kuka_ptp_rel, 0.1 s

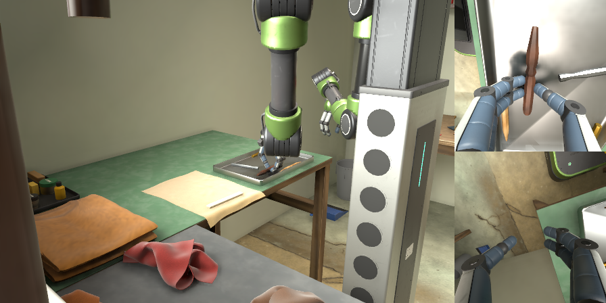R joints 38 -2 116 -36 -93 -124, 343 -506 106, 0 -1 -100, 22 98 -1, 44, tips 0 -31 145, 12 30 147, -12 30 147. L joints -57 12 85 -34 -76 -119, 403 -164 22, 0 0 -100, 100 3 0, 12, tips 0 14 145, 12 -16 146, -12 -16 146. Torso joints 619. Base. Camera -468 974 534, 66 -69 -30, -72 -69 -1

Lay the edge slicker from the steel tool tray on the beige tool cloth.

R: GRIP(43.4)
L: PTP_REL {A1 0.10, A2 -0.13, A3 1.10, A4 0.16, A5 -0.75, A6 -0.65}
L: GRIP(0.0)
